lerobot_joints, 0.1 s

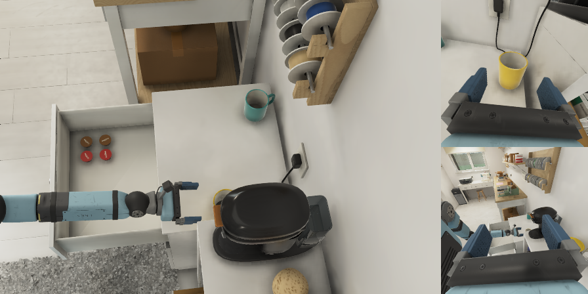R joints 51 19 -21 137 -105 67 5, 398 -59 719, 22 97 -7, 97 -22 12, 94. L joints -10 23 -1 90 -138 0 -20, 565 444 112, 98 -2 -18, -2 -100 -1, 94. Torso joints 305. Camera 525 -19 1515, 9 41 -91, 99 -12 4
{"right_j1.pos": 50.9, "right_j2.pos": 19.4, "right_j3.pos": -21.2, "right_j4.pos": 137.5, "right_j5.pos": -105.3, "right_j6.pos": 67.5, "right_j7.pos": 4.6, "right_grip.pos": 100, "left_j1.pos": -9.7, "left_j2.pos": 22.6, "left_j3.pos": -1.0, "left_j4.pos": 90.2, "left_j5.pos": -137.9, "left_j6.pos": 0.5, "left_j7.pos": -20.4, "left_grip.pos": 100, "t1.pos": 305.1}

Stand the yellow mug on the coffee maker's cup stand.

{"right_j1.pos": 50.9, "right_j2.pos": 19.4, "right_j3.pos": -21.2, "right_j4.pos": 137.5, "right_j5.pos": -105.3, "right_j6.pos": 67.5, "right_j7.pos": 4.6, "right_grip.pos": 100, "left_j1.pos": -9.2, "left_j2.pos": 18.6, "left_j3.pos": -0.1, "left_j4.pos": 86.3, "left_j5.pos": -138.9, "left_j6.pos": -4.2, "left_j7.pos": -22.1, "left_grip.pos": 100, "t1.pos": 305.3}
